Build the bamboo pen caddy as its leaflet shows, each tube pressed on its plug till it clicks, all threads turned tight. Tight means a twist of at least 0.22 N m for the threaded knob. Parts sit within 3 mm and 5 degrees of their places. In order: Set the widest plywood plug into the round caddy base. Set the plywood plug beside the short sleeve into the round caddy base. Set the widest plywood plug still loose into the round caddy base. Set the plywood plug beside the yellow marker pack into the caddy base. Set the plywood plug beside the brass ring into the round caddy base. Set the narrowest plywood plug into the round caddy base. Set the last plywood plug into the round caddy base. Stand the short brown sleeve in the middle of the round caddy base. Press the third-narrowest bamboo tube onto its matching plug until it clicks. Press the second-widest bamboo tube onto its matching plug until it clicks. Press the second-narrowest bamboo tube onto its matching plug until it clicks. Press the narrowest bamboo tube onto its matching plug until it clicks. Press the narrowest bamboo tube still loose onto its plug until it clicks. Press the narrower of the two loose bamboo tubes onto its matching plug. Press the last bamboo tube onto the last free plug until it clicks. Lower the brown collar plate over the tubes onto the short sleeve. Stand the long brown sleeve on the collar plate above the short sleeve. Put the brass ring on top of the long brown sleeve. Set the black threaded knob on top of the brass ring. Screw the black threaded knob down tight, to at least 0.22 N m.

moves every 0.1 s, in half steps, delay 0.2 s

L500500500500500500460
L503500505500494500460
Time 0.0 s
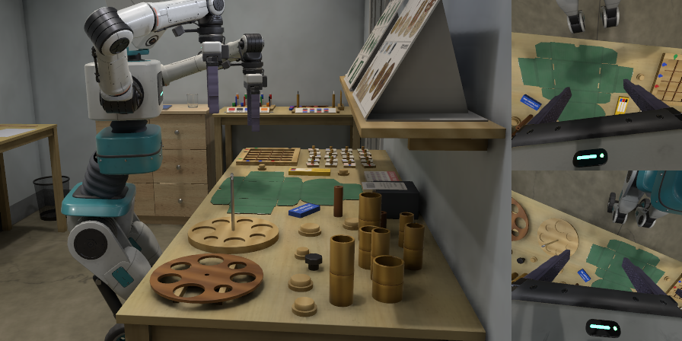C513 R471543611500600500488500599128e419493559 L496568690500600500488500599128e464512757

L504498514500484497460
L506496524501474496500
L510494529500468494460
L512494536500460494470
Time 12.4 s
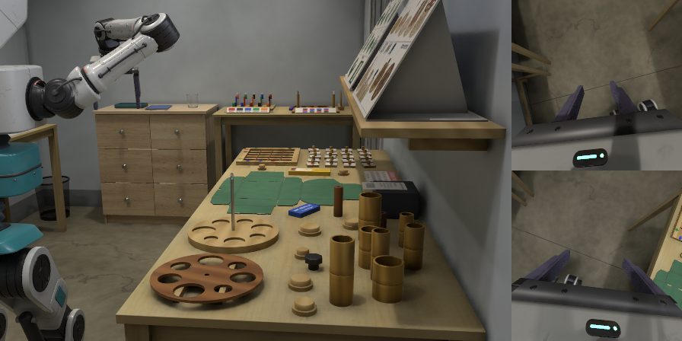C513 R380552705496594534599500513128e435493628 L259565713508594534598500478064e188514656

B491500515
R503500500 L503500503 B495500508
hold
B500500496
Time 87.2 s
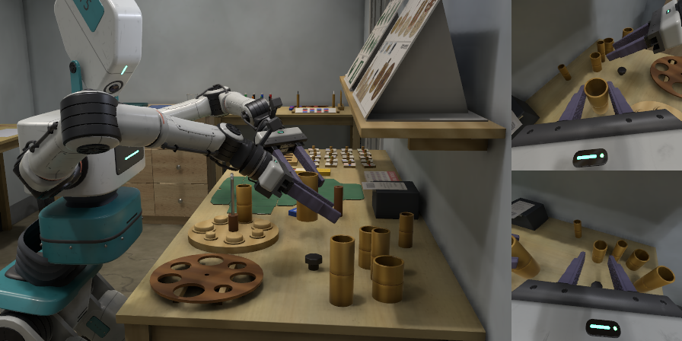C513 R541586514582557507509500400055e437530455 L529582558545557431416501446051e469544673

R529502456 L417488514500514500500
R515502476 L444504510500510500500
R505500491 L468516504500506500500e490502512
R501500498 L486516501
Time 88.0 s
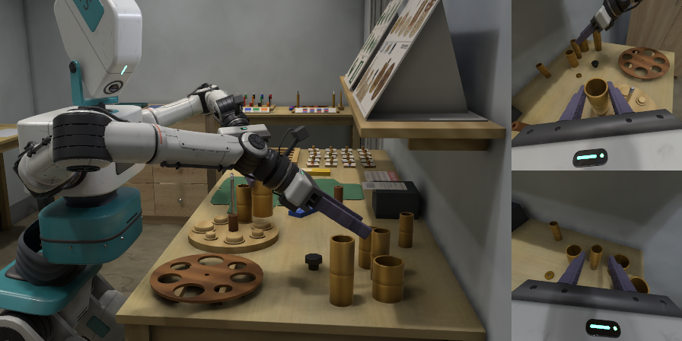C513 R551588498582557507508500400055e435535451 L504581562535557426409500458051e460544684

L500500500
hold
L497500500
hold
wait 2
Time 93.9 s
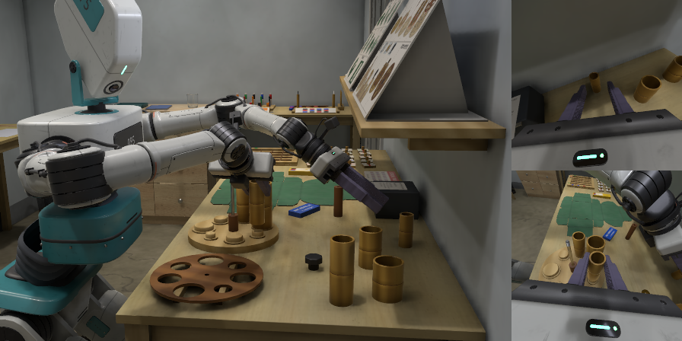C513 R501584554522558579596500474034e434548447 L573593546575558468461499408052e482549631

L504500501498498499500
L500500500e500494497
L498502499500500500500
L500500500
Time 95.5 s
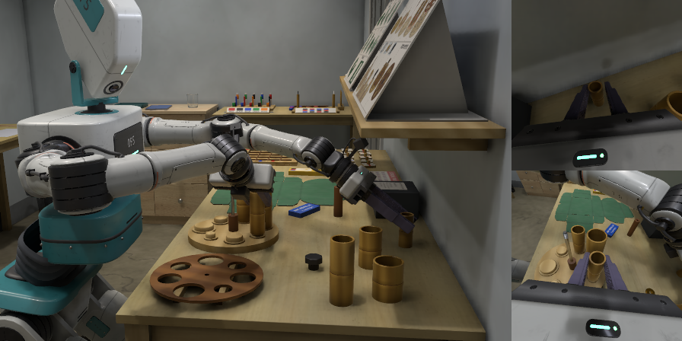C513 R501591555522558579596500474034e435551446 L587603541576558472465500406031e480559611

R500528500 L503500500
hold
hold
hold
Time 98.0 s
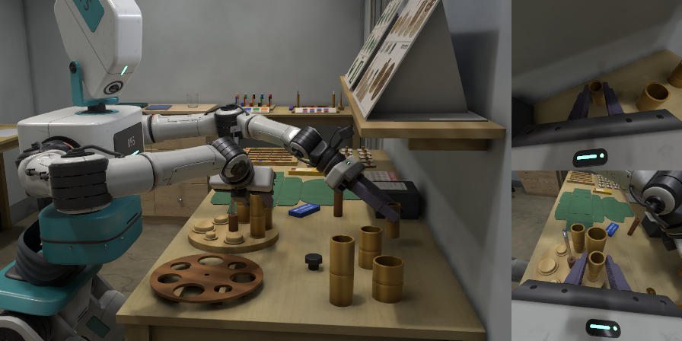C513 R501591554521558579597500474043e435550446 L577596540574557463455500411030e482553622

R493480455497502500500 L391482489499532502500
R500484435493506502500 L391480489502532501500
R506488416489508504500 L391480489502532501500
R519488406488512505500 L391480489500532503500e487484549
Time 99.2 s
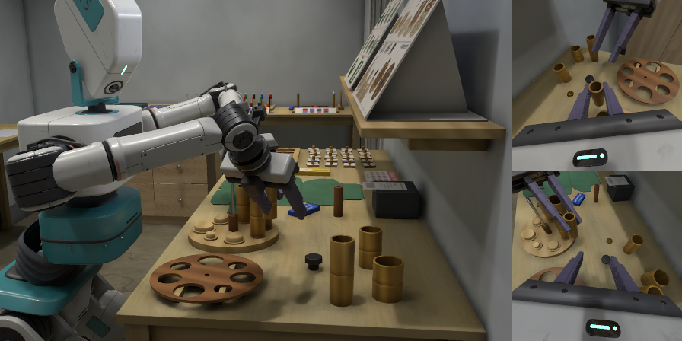C513 R515582505533573560587500451064e423547441 L505582535533558425408501460030e475541659

R548492409490520505500e522484514 L394500518500534500500
R547496414492520506500 L407512529500536500500
R546500418492520506500 L427526537499536502500
R537506434493518505500 L451534530499526502500
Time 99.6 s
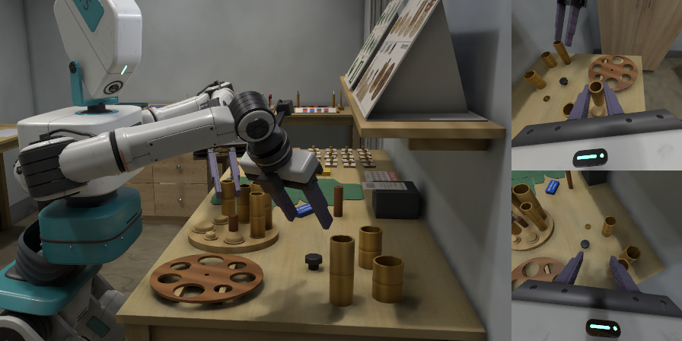C513 R526579485538578549578501438064e427544443 L482582538514558420401501483030e472541666

R526506454495512503500 L477538518499516502500
R515502470496508502500 L491530508
R507502488 L500514503500502500500
hold
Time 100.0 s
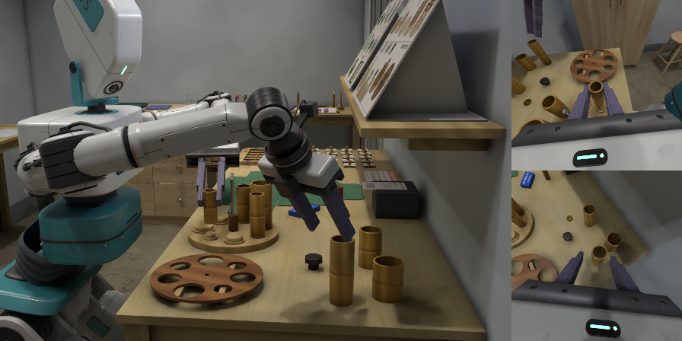C513 R533580472540582542571501430064e433542447 L473589544500557418400500500030e470549674

L500500500
hold
hold
hold
hold
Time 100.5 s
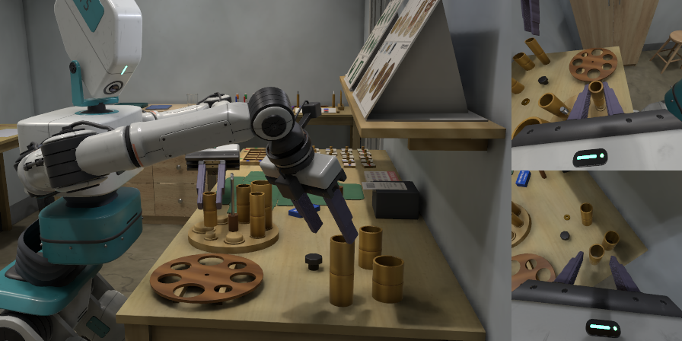C513 R534580471541582540570500429064e433542447 L473590544500557418400500501030e470550674

hold
L500498500
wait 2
R508516509 L497510500
R517534517 L496518502502500501500
R523546522 L499520502
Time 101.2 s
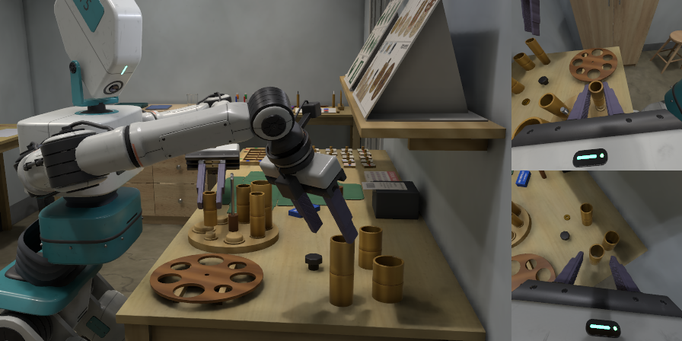C513 R534580471541582541570500429064e433542447 L473590544500557418400500501030e470550674

R525548523 L500520500
R519540521 L500518500e500500503
R512526513498500499467 L500514500
R506512505 L500512500
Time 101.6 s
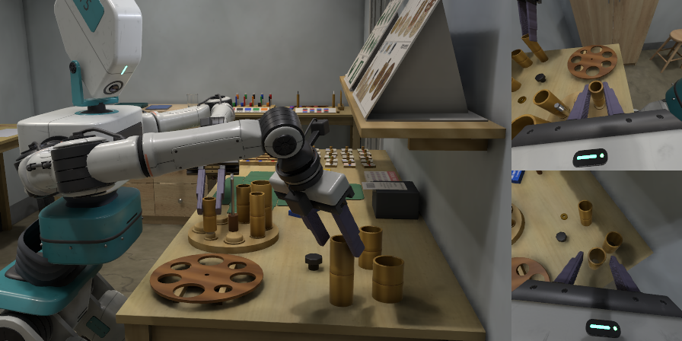C513 R538589475540582541570500429064e437545449 L472594544499558418400499501030e470552674

L500518500
L500524500
L499526502
L499528502
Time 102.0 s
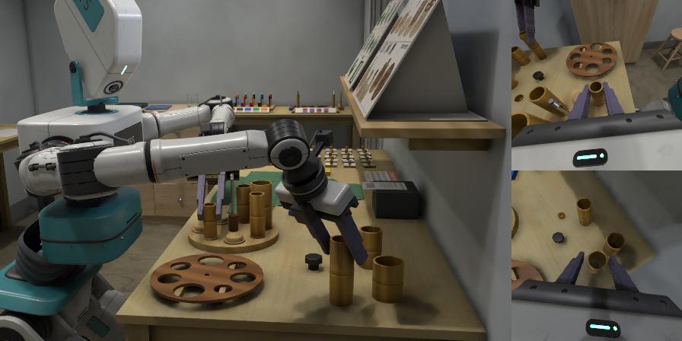C513 R540593477541582540570500429050e438546449 L472597544499558418400500501030e470553674

L500528500
hold
hold
hold
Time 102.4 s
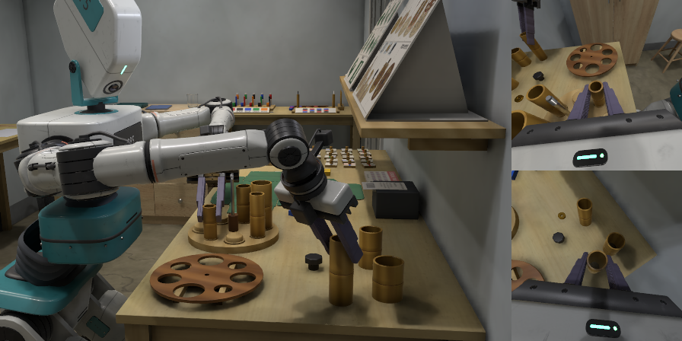C513 R540593477541582540570499429041e438546449 L472598544500556417400501501030e470554675

hold
L500512503
L500502503506500502510
R502500501 L499498502504500501509
hold
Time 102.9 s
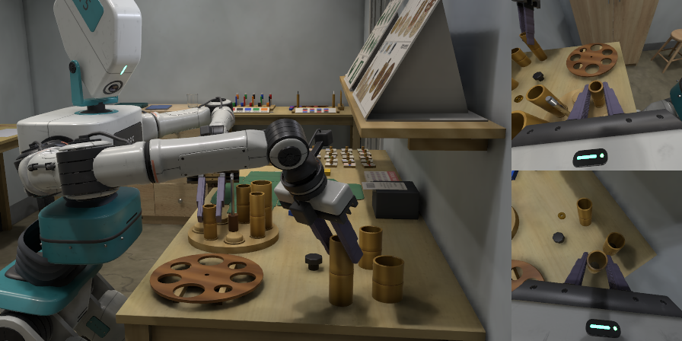C513 R540593477541582540570500429041e438546449 L472598544500556417400500501030e470554674

hold
hold
hold
L502500501
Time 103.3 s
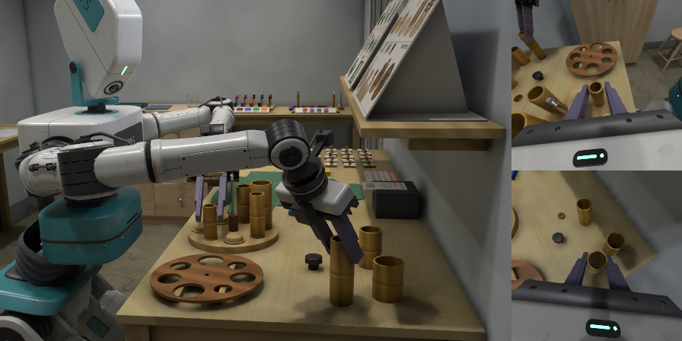C513 R540593477541582540570500429041e438546449 L472598544499557418400500501039e470553674

L501492511
L501484524
L499476526500498500500
L498470521500496500500
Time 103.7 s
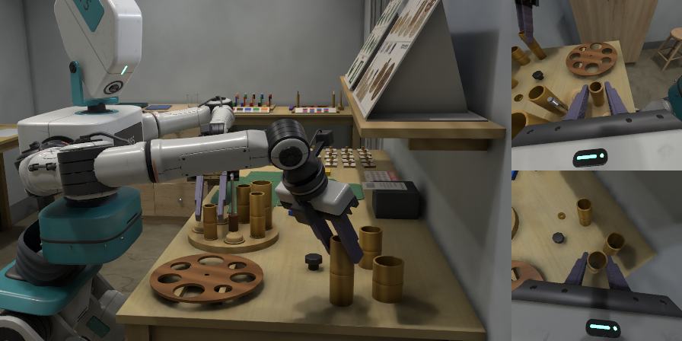C513 R540593477541582540570500429041e438546449 L472597545499558418400500501039e469553675

L496456515500490500500
L496444505502484501500e489452501
L504442485503480500500
R500498500 L520450470501478498500
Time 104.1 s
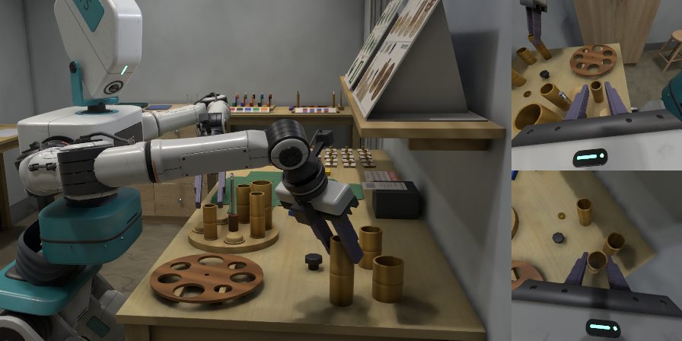C513 R540593477541582540570500429041e438546449 L472590550503558418400500496039e465550680

R497486503 L550466459500478500500
R491472511 L576484454499478502529
R476464532 L589500457499476502500e527490449
R459460555502498501500 L595512465498476499500e523496454
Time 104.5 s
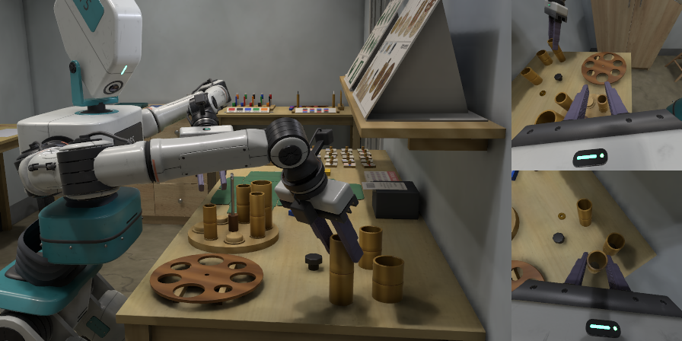C513 R540591478541582540570500429041e438545449 L477579544516559421402500480039e468539673

R445460571 L598514470498478499500e522504456
R440466577 L601518473498478499500
R437468581e468482489 L601520473498476499500
R437468581502496501500e472480492 L600524474500476500500
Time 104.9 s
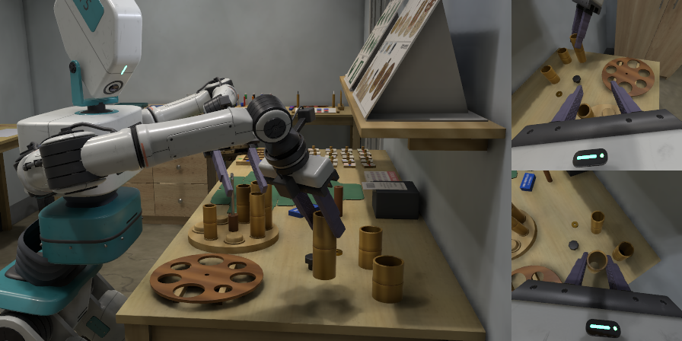C513 R531583488541582540571500429041e432542446 L497580536529558424407499464068e473538662

R437468581 L600524474501478498500
R437470581 L600522474500478497500
R437470581 L599524476498478499500e515518445
R436470579501498498500 L599526476498478499500e512516442
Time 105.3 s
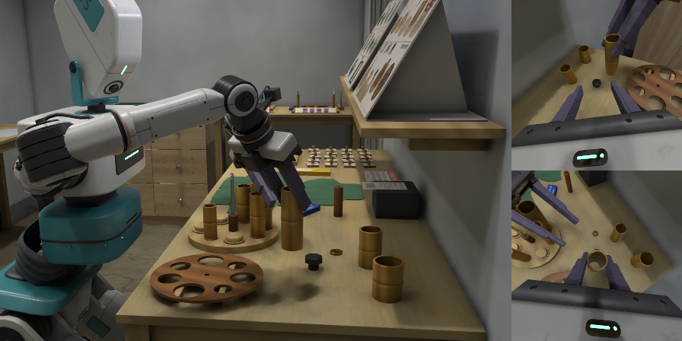C513 R517576506540582541572500430041e426538444 L520585530542558430414500449068e478541651

R436472579 L596524476498480499500
R437474581502496501500 L586522479500482497500
R438478583 L568518484501486498500
R436482582e506460524 L547514490500490500500
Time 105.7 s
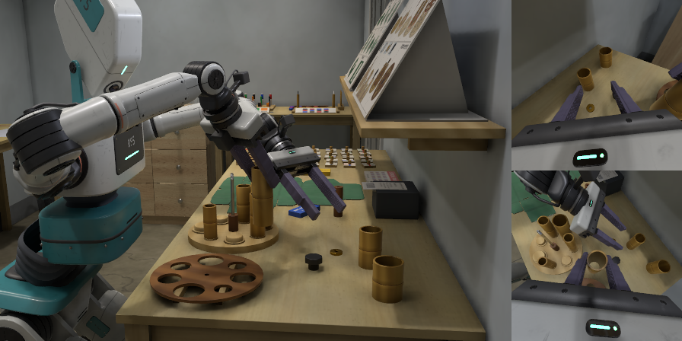C513 R503570524541582541572499430041e424534445 L541589524552558437423499436068e481545637

R438486583e508454528 L527508496498494499500
R441492586e516454534 L511504499
R448500587502500501500e522454542
R456508586
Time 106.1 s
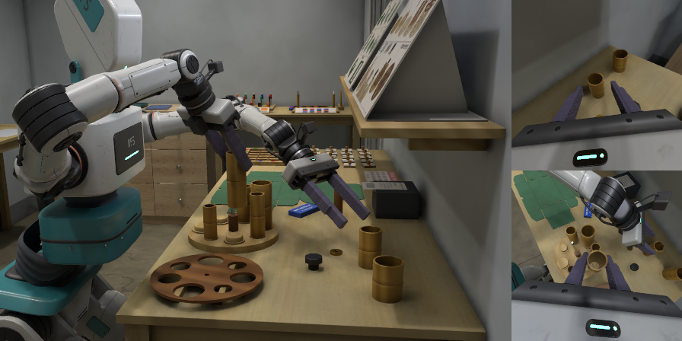C513 R489565542540582542573500431041e425525450 L552592522557557441429500430068e482548629

R467518585500502500500 L500500500
R479526584
R490538583502502501500
R501546577503502500500e536470575
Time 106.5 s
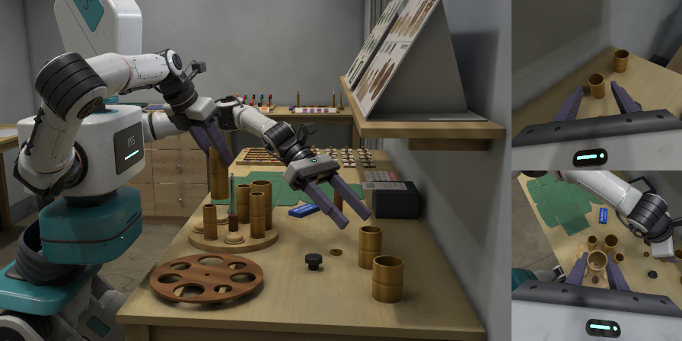C513 R479567561540582541572500431041e431514461 L552593521558557442429500430068e482548629

R505544554503502500500
R504536529
R502524510
R502510501
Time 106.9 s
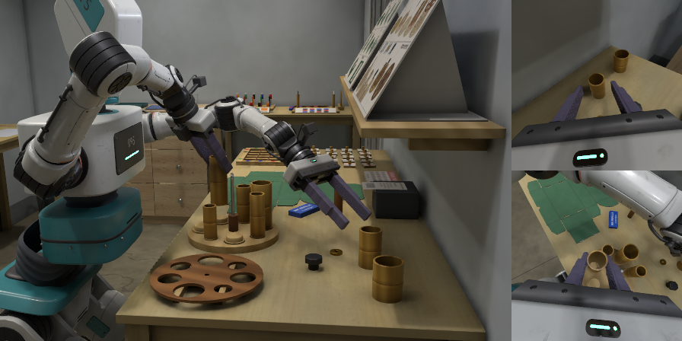C513 R478576577540582541571500429041e439508477 L552593522558557441429500430068e482549629

hold
hold
R500510500 L512512489
R500520500498500499500 L523524475
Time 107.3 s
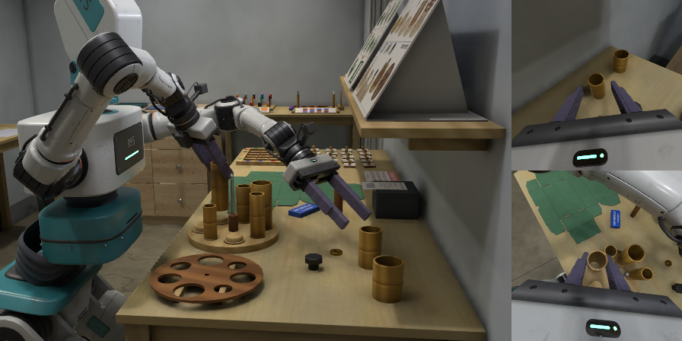C513 R478580578540582541571501429041e440508478 L552592521558557441429500430068e482549629

R501524498 L531534466
R500520500 L534534466500498500500
R500516500 L526528472
R498514499 L518518481501500498467
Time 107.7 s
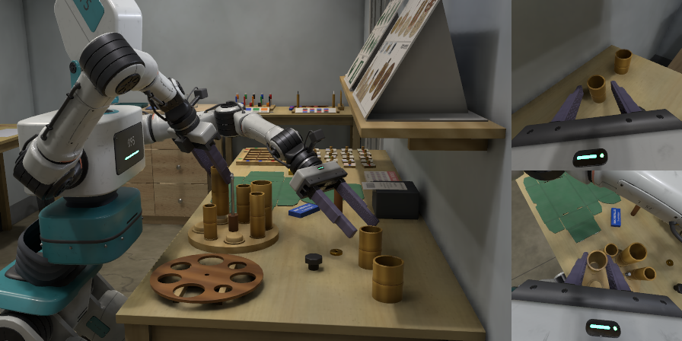C513 R478583578541582541571500429041e441508479 L557597517557557441429500430068e482553622

R500514500 L511508491
R500518500 L503502497500500500500
R500522500
R500526500
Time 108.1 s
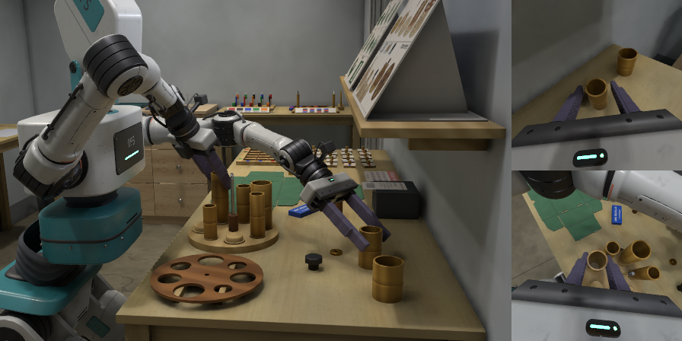C513 R478587578541582541571500429041e443509480 L561602512558558442429500430056e481557614

R500528500
R500526497
hold
hold
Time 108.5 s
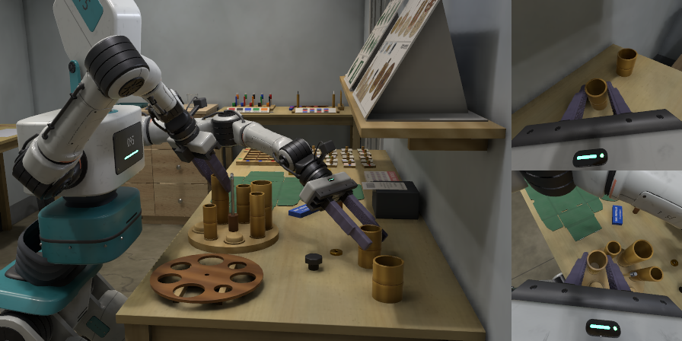C513 R478588579542581541571500430041e443509480 L561601513558558442429500430046e481557614

hold
hold
L503502500
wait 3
R500512497e499496507
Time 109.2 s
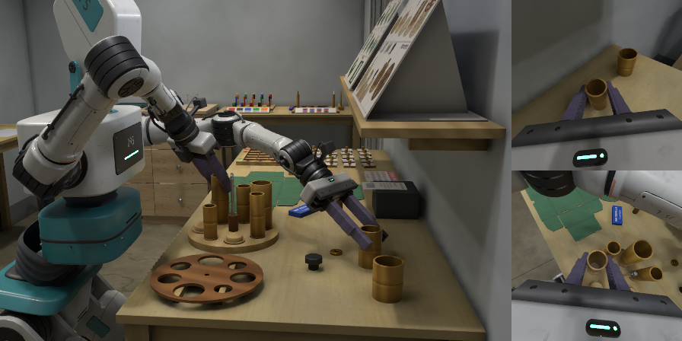C513 R478588579542581542571500429041e443509480 L561601513558558442429500429046e481557614

R500502497497502503510
R500500497497500503509
hold
R498500499
R498496499
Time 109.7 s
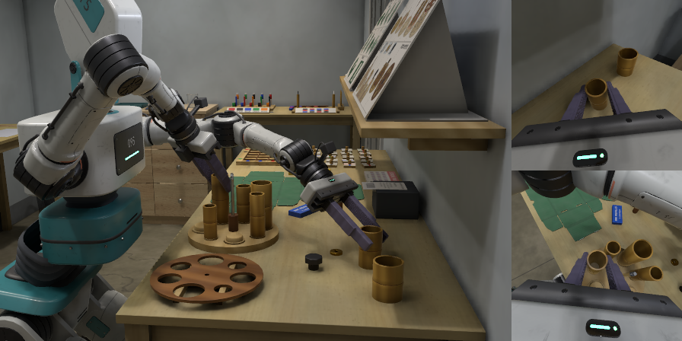C513 R479588579541581541571500429042e442509480 L561602513558558442429500430046e481557614

R494486495
R488476487
R481472479499498502500
R478470471497494503500
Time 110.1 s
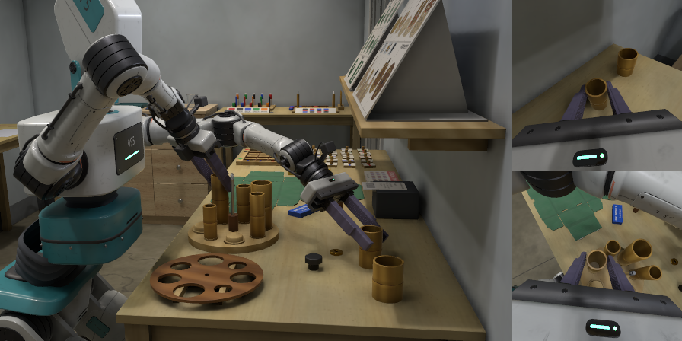C513 R478587578541582541571500429050e442509479 L561602513558558442429500429046e481557614

R476470454495486503500
R480474436495480503500
R505488423497486503500
R533502418e468554429
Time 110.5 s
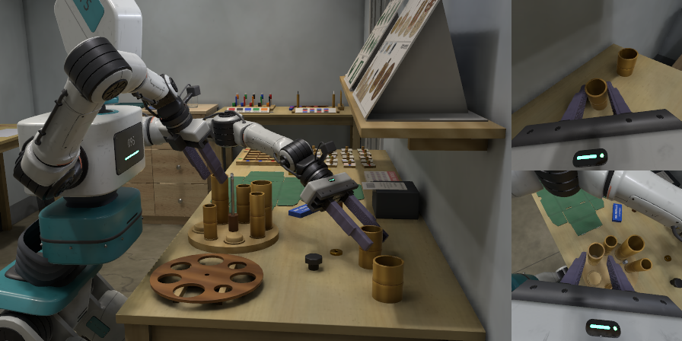C513 R473580571537583541575500433050e436511470 L561602513558558442429500429046e481557614

R554512420503504497500e468552442
R566516422504510495525e471552447
R570518420504512495500e474548457
R570518420504512495500e473544464
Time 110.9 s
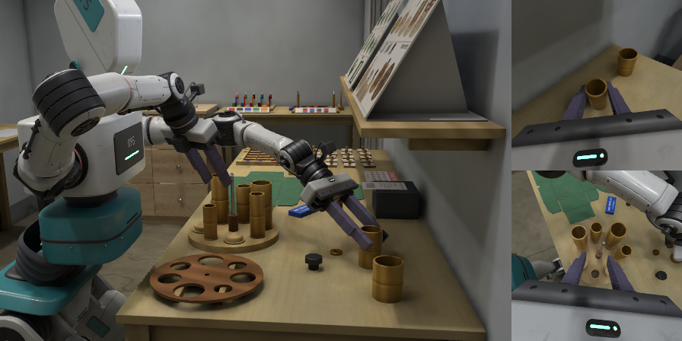C513 R479579553535583543578500437050e429523454 L561602513558558442429500430046e481557614

R570518420504514495500e475540471
R568518419503514497500
R568516419503514497500
R570516420502512494500 L500498500
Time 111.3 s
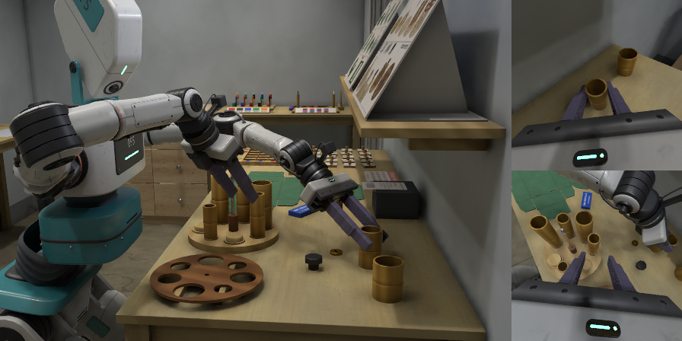C513 R495583536541580543572500431065e424534445 L561602513558558442429500430046e481557614

R571516422502512494500 L496486502
R571514422501514496500 L488472505500498500500
R571514422503514497500e503512497 L461466515500492500500
R573514423504514495500e507508501 L432468521500488500500
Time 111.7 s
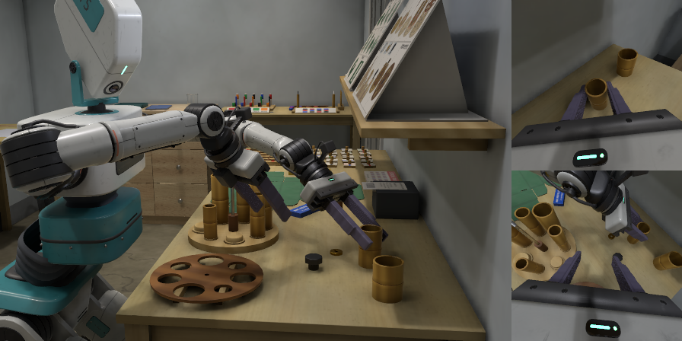C513 R510587518547578541565500424075e421541442 L561600513558557442429500430046e481556615

R574512424502516494500e513508503 L413474529500484500500
R576512425501516493500e519508505 L405480532502482501500
R576510425502514494500e526508509 L400482531502484501500
R576510425502514494500e529508512 L397482529502484501500
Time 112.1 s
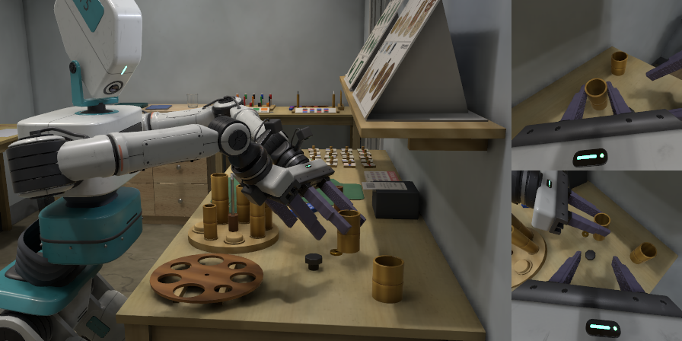C513 R527590501554575538557501418075e423543442 L548593517563557447435500424046e481547624

R575510430502516494500e532506514 L399484527502482501500
R570508436502514494500 L397484526500484503500
R555506450501512496500 L396486524500484503500e487466484
R540504465501508496500 L397488526502484501500e485464474
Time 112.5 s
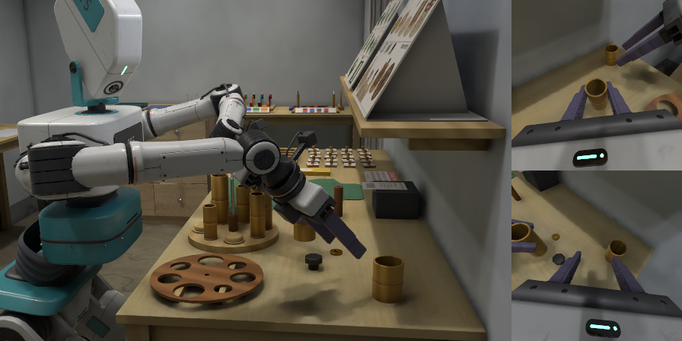C513 R543592484560573533548501412075e430545445 L526589523569557455446500416046e480539628

R523500482 L399488533502484501500e485468471
R508500494498502499500 L404488542502484501500e485472474
R503498500498502499500 L425496552502484501500e489478485
L449504554502486501500
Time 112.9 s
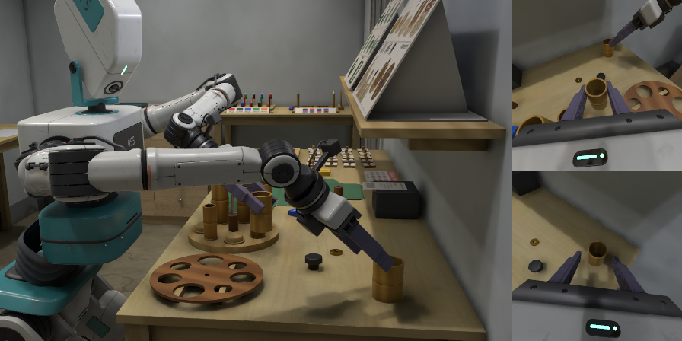C513 R553594476564571531543501410075e435546447 L503586529573557463456500410046e477532624

L474516541500490500500
L489526525
L497522510503498500500
L499510502502498501500
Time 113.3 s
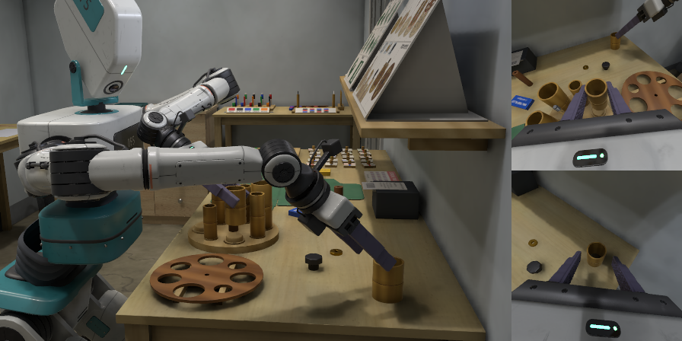C513 R553593476564571530542500409075e435546447 L491586540577557470464499407046e476529623

hold
hold
hold
hold
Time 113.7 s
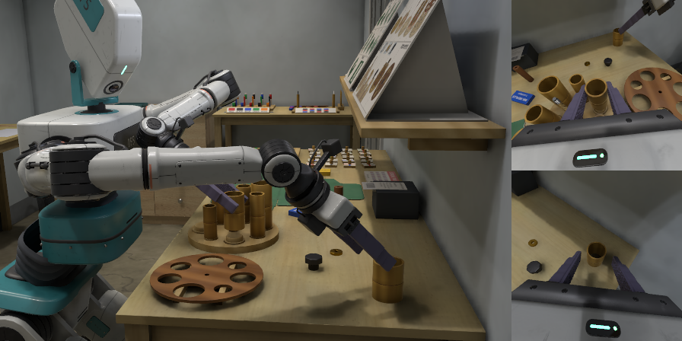C513 R553593476564571530542500409075e435546447 L491589541577558472466500406046e476530622

hold
L499498502
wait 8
R512514507 L500510500
R525530513 L499518502
R537542518 L499522502
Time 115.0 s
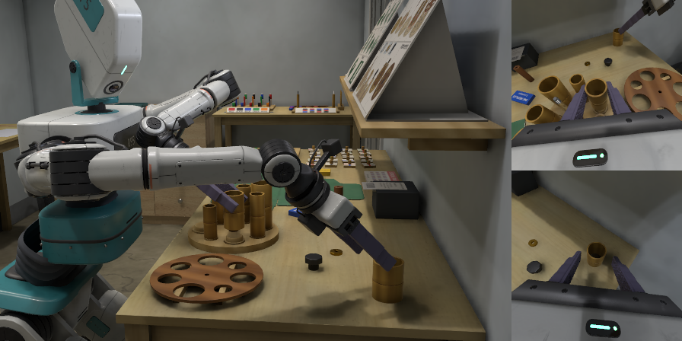C513 R553593476564571530542500409075e435546447 L490589541577558472466500406046e476530622

R540542518 L500520500
R531534516 L500516500
R521522510500500500467 L500514500
R510512503 L498514499
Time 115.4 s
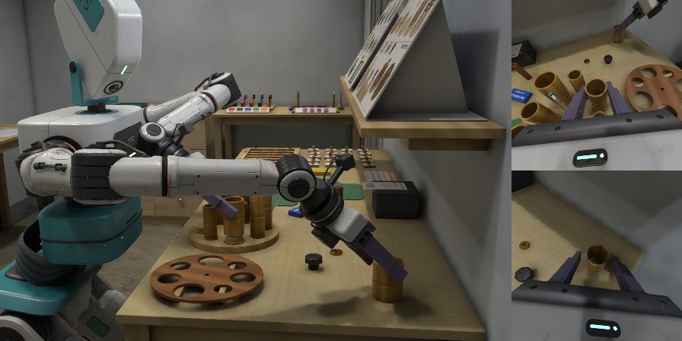C513 R560601480564571530542500409075e442549452 L490593541577558472466500406046e477532621

L500516500
L500522500
L500526500
L500528500
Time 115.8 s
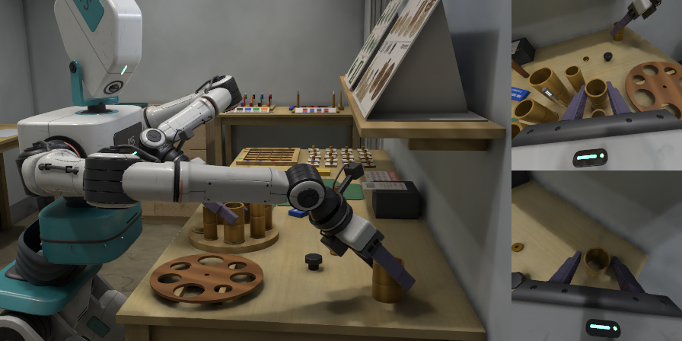C513 R563605481564571530542500409075e445551454 L490596541577558472466500406046e477534620

hold
hold
hold
hold
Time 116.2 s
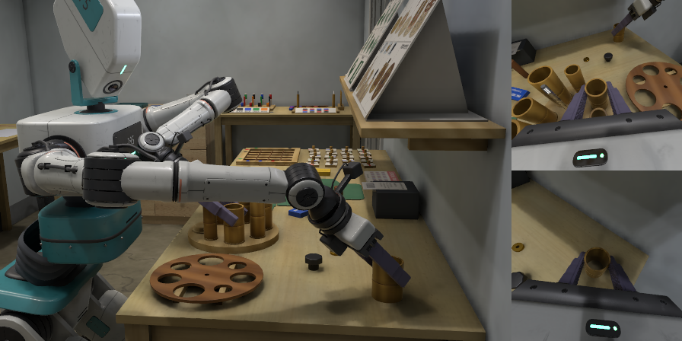C513 R563604481564571530542500409054e445551454 L490597541578556472466500406046e477535619

hold
hold
hold
R503502500
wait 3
L500514500
L500502500502500504510
L499500502502500504509e497490503
hold
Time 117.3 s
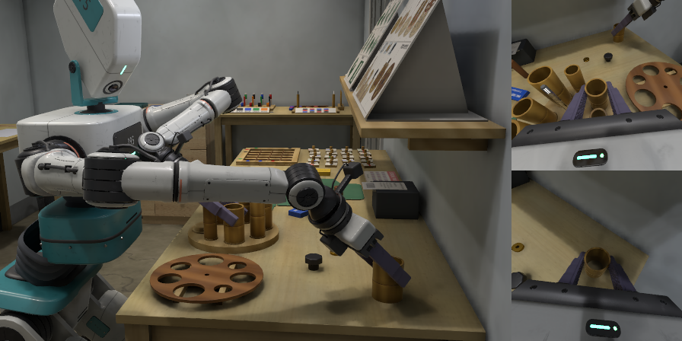C513 R563604481564571530542500409054e445551454 L490597541578556472466500406046e477535619

hold
hold
hold
R500500500
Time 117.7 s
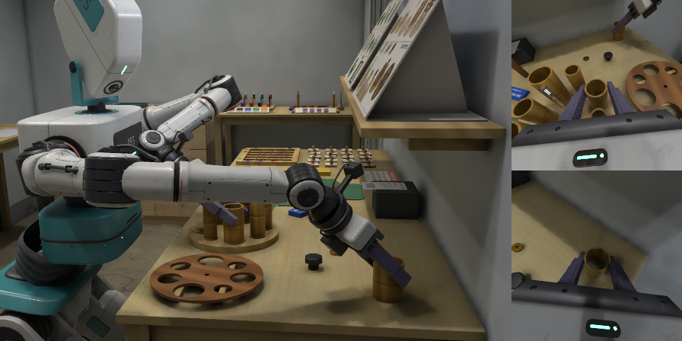C513 R563604481564571530542500409054e445551454 L490597541577557472466500406055e477533620

R497488503
R489474509500498500500
R467464527500490500500
R444464547500482500500 L500498500
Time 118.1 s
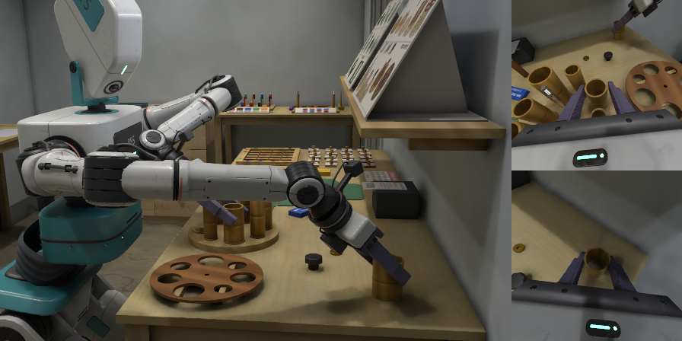C513 R562603481564571530542500409054e445550454 L490597541577558472466500406055e477533620

R431466560501476498500 L500486500
R423470566502474501500 L500470500
R421472569502472501500 L498458499500504503500
R419470571500472500500 L494454498504508508500
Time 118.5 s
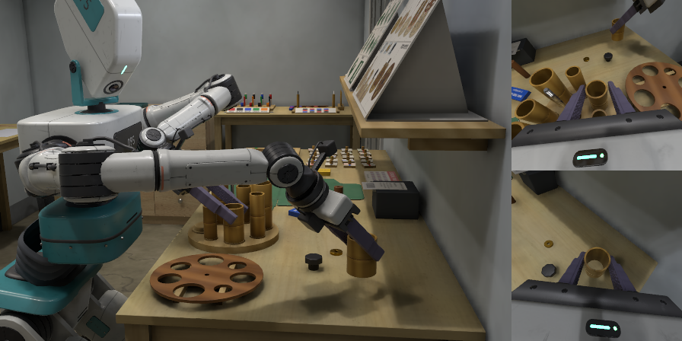C513 R550595492560570538554499416054e438547449 L490594541577558472466500406055e477533620

R419470571502472501500e468488486 L493450499508516515500
R421468569502474501500 L493452502512526523500
R421468569500474503500 L507460511514532527500
R421468569499472502500 L522470521516534527500
